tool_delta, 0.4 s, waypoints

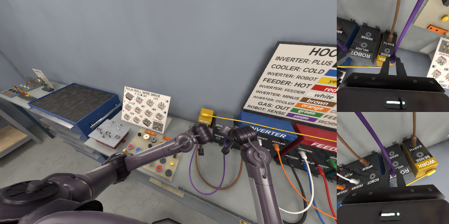R 330 516 389, 20 78 60, -81 -21 54, 17. L 178 506 413, 23 72 66, -97 9 23, 17. Base. Camera 1609, 0 66 75, 100 0 0

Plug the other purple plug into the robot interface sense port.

R566484614487495486483 L521484590520505503483 B500500500
